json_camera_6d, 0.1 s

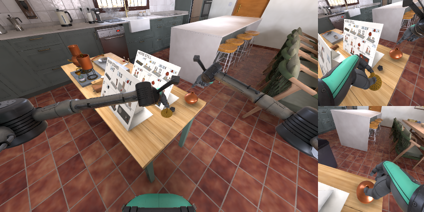R 240 -142 690, -32 37 87, 74 -48 47, 26, tips 15 18 124, 15 76 126, 6 44 75, -10 41 66, -21 39 60. L 39 -11 529, 47 53 70, 22 70 -68, 4, tips 15 -33 124, 16 -58 125, 7 -45 63, -10 -43 56, -22 -42 51. Base. Head 0 38. Camera 1290, 0 -70 -71
{"right": {"position": [0.240, -0.142, 0.690], "rotation": [-0.594, -0.797, 0.114, 0.737, -0.482, 0.474], "gripper": 0.026, "thumb": [0.015, 0.018, 0.124], "index": [0.015, 0.076, 0.126], "middle": [0.006, 0.044, 0.075], "ring": [-0.010, 0.041, 0.066], "little": [-0.021, 0.039, 0.060]}, "left": {"position": [0.039, -0.011, 0.529], "rotation": [0.853, -0.478, -0.212, 0.221, 0.697, -0.682], "gripper": 0.004, "thumb": [0.015, -0.033, 0.124], "index": [0.016, -0.058, 0.125], "middle": [0.007, -0.045, 0.063], "ring": [-0.010, -0.043, 0.056], "little": [-0.022, -0.042, 0.051]}, "base": [0.000, 0.000, 0.000], "head": [-0.001, 0.663]}

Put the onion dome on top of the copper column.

{"right": {"position": [0.237, -0.125, 0.709], "rotation": [-0.593, -0.797, 0.112, 0.738, -0.483, 0.471], "gripper": 0.026, "thumb": [0.015, 0.018, 0.125], "index": [0.015, 0.075, 0.125], "middle": [0.007, 0.044, 0.075], "ring": [-0.010, 0.040, 0.066], "little": [-0.021, 0.039, 0.060]}, "left": {"position": [0.000, -0.009, 0.492], "rotation": [0.853, -0.480, -0.207, 0.221, 0.691, -0.688], "gripper": 0.000, "thumb": [0.016, -0.046, 0.121], "index": [0.018, -0.047, 0.122], "middle": [0.007, -0.045, 0.063], "ring": [-0.010, -0.043, 0.055], "little": [-0.022, -0.042, 0.051]}, "base": [0.000, 0.000, 0.000], "head": [-0.002, 0.663]}
